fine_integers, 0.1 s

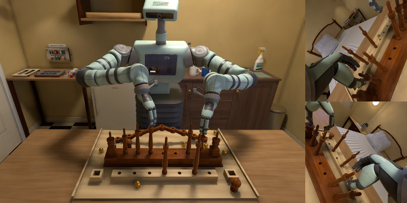R 535 -62 219, 2 2 -100, 94 34 2, 35, tips 13 16 105, 20 63 106, 5 63 106. L 537 163 183, 1 1 -100, -94 34 -1, 35, tips 12 -16 105, 20 -63 105, 5 -63 106. Base. Camera 1186 -63 611, -91 1 -42, 1 100 1
53464,-6207,21934,18046,25698,411,3456,1273,1594,10480,1998,6315,10591,539,6305,10552,53741,16344,18267,-17936,25628,-41,3460,1221,-1580,10481,2043,-6294,10530,490,-6307,10557,0,0,0

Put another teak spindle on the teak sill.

53427,-8775,25262,18039,25690,238,3528,1284,1591,10481,1994,6357,10589,535,6348,10548,55492,15589,22590,-17964,25670,3,3542,1233,-1508,10482,2040,-6274,10527,487,-6351,10553,-15,15,0
